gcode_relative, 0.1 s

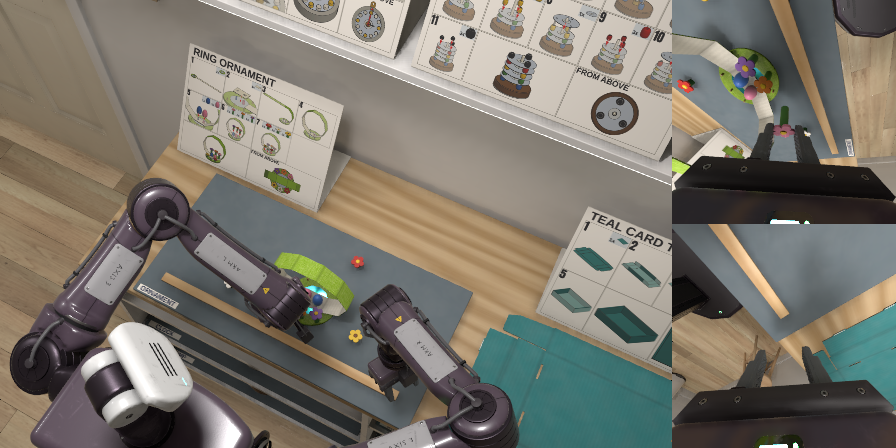R 396 -279 927, -13 -22 -97, 87 -50 0, 50. L 449 50 928, 29 33 -90, -85 52 -9, 29. Base. Camera -43 -370 2398, 43 23 -87, 46 -89 -1

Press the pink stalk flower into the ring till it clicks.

T2 G91 G1 X6.5 Y-5.9 Z-5.1 A2.6 B0.2 C-4.9 S0.0
